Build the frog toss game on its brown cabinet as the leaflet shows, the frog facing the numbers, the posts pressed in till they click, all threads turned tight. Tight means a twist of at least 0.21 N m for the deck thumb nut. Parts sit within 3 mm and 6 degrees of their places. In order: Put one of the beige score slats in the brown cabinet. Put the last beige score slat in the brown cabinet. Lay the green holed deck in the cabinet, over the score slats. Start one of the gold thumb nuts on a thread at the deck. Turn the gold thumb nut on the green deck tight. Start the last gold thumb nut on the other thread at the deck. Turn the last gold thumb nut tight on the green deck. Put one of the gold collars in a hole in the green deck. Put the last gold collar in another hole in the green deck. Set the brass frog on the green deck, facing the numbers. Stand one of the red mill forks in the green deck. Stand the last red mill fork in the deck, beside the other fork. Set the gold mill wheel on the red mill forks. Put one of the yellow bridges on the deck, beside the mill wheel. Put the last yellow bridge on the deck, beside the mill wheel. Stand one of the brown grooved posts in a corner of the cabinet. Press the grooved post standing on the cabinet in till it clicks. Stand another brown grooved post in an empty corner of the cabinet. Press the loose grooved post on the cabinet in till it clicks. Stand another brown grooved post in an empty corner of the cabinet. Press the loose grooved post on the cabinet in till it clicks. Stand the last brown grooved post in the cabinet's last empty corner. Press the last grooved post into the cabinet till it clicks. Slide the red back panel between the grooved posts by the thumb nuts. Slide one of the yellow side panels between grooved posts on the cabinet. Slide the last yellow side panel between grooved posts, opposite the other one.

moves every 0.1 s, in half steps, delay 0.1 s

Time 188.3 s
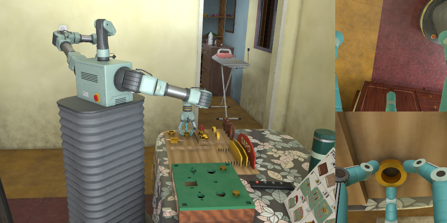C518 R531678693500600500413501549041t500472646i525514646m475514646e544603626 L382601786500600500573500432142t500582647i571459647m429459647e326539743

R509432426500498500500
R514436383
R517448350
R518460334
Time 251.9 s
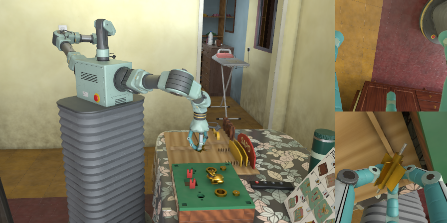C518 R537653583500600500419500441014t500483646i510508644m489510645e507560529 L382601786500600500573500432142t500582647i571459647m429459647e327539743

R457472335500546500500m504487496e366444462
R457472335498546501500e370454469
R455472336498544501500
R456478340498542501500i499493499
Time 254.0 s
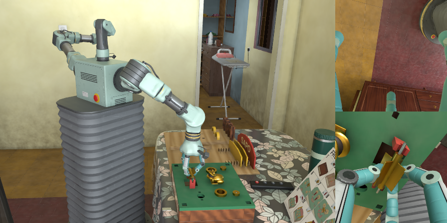C518 R523654525496600501400496498014t500483647i510508644m489509645e470552518 L382601786500600500573500432142t500582647i571459647m429459647e327538743

R498508501
R499508498
R499508498
R499510498
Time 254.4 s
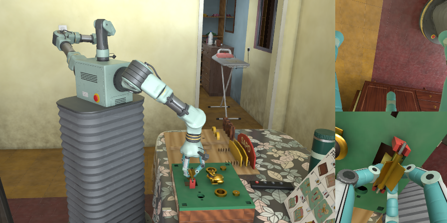C518 R523656525495600500400495500014t500483647i510508644m489509645e472553518 L382601786500600500573500432142t500582647i571459647m429459647e327538743

R499510498
R497510500
R497508500
hold
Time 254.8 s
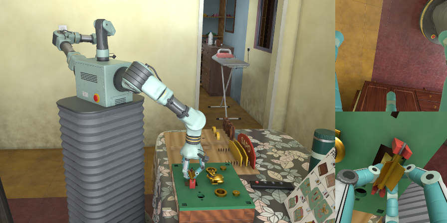C518 R523658525495600500400495500014t500483647i510508644m489509645e472554517 L382601786500600500573500432142t500582647i571459647m429459647e327538743

hold
R499498498
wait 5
Rt500509496i499496499m502495498
Rt500501500i500499500m500499500
Rt500499500i501501500m499501500
Rt500497500i503501500m497501500
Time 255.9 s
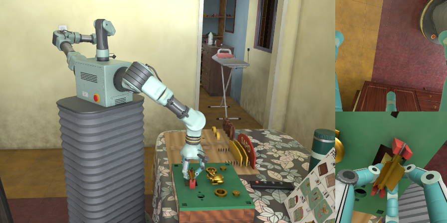C518 R523658525495600500400495500015t500482647i510508645m488510645e472554517 L382601786500600500573500432142t500582647i571459647m429459647e327538743

Rt500496500i504501500m496501500
Rt500493500i508503501m492503501
Rt500485499i516508501m485507501
Rt500485499i517509501m484507501
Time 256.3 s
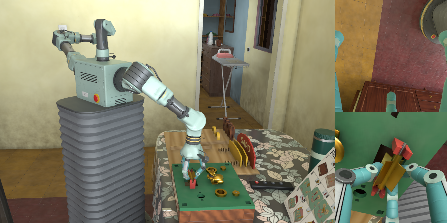C518 R523658525495600500400495500023t500477647i514509645m485511645e472554517 L382601786500600500573500432142t500582647i571459647m429459647e327538743

Ri513507501
Rt500496500
hold
hold
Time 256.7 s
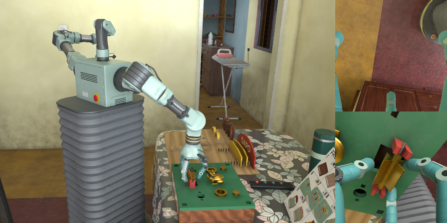C518 R523658525495600500400495500056t500463646i530518646m469518646e472554517 L382601786500600500573500432142t500582647i571459647m429459647e327538743

Ri501500500m499500500
R500496500
R500486500
R499466498
R502446512
R510436538
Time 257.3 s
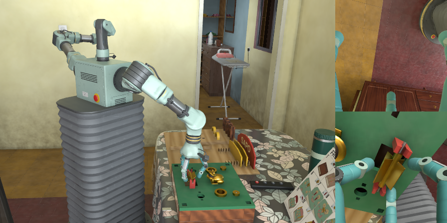C518 R523656525495600500400495500057t500463646i532518646m468518646e472553518 L382601786500600500573500432142t500582647i571459647m429459647e327538743

R525442575
R539462612e550486514
R549484638502498499500e575506514
R555500651e594524514
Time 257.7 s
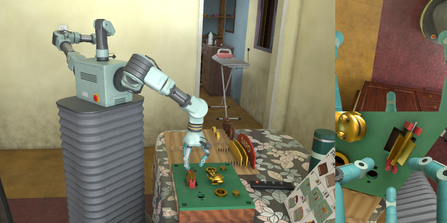C518 R526647535496600500400496500058t500463646i532518646m468518646e474547520 L382601786500600500573500432142t500582647i571459647m429459647e327538743

R555508654502498499500e606532520
R555512654502498499500e618544528
R552514653e621554536
R552512653500498497500e625562546
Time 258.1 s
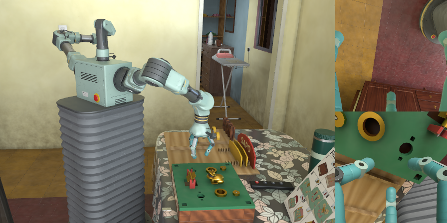C518 R536648560496600500400496498058t500463646i532518646m468518646e491551523 L382601786500600500573500432142t500582647i571459647m429459647e327538743

R552512653500498497500e625570556
R555512654e625580566
R553514652502498499500e621590577
R555514654502498499500
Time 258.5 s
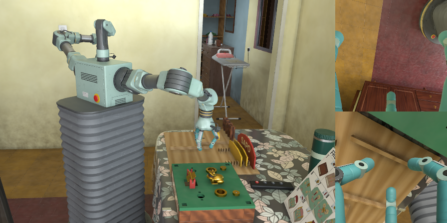C518 R544650586497600500400497497058t500463646i532518646m468518646e512562532 L382601786500600500573500432142t500582647i571459647m429459647e327539743

R555514654
R553514655500498497500
R552512653500498497500
R552512653500498497500
